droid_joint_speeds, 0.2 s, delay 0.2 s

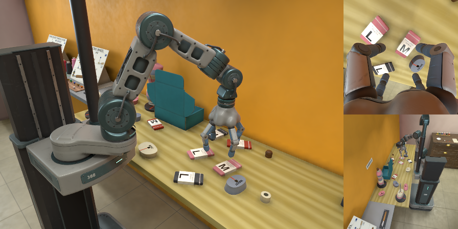R joints -34 -22 21 109 0 51 84, 402 400 123, 0 -1 -100, 89 -46 0, 106, tips 0 -63 157, 62 0 158, 0 62 158, -62 0 158. Torso joints 576. Base. Camera 795 -310 634, -60 66 -44, 74 67 -1

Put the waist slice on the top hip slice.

[-0.03, 0.34, 0.50, -0.58, 0.04, 0.09, 0.65, 0.34, 0.000, 0.000, 0.000, 0.000, 0.000, 0.000, 0.000, 0.000, 0.000, 0.000, 0.000, 0.000, 0.000, -0.001, 0.000, 0.00]
